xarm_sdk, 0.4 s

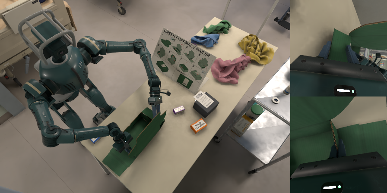R 617 -125 19, 49 -2 -87, -4 -100 0, 2. L 625 141 69, 55 -62 -57, -3 -69 72, 48. Base. Camera 909 -384 1248, -31 43 -85, 81 58 0
right.set_servo_cartesian([616.7, -124.7, 18.6, -179.7, -29.4, -2.7])
right.set_gripper_position(17)
left.set_servo_cartesian([624.9, 141.2, 69.3, 128.4, -23.6, 24.0])
left.set_gripper_position(372)
base.move(0.0, 0.0, 0.0)

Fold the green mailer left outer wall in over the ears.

right.set_servo_cartesian([616.6, -123.3, 3.4, -179.3, -30.5, -2.9])
right.set_gripper_position(0)
left.set_servo_cartesian([628.9, 114.3, 78.2, 145.4, -29.7, 16.3])
left.set_gripper_position(370)
